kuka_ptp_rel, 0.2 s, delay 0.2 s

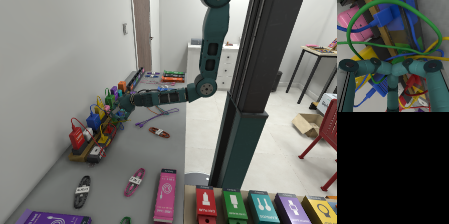R joints 0 -7 87 -74 -28 -59, 525 -37 69, 73 8 -68, -45 81 -38, 0, tips 0 -9 137, 5 3 135, -9 5 137. Torso joints 836. Base. Camera 210 721 580, 3 -85 -53, -100 -4 1

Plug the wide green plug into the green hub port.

PTP_REL {A1 0.00, A2 0.04, A3 -0.06, A4 0.00, A5 0.00, A6 0.00}
GRIP(0.0)
SET_thumb({thumb_x 0.0, thumb_y 1.0, thumb_z -1.0})
SET_index({index_x -1.0, index_y -1.0, index_z -2.0})
SET_middle({middle_x 1.0, middle_y 0.0, middle_z -2.0})
